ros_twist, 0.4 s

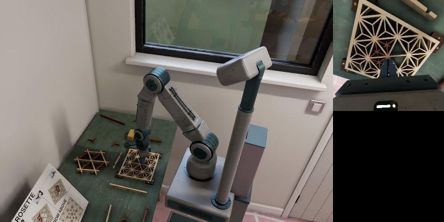R 398 -39 876, 0 0 -100, 63 -78 0, 2. Base. Camera -64 968 2064, 25 -76 -59, -94 -35 5

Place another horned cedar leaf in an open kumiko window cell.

twist: {linear: {x: 0.000, y: 0.000, z: -0.008}, angular: {x: 0.00, y: 0.00, z: -0.01}}
gripper: {position: 0.000}
cmd_vel: {linear: {x: 0.000, y: 0.000}, angular: {z: 0.000}}
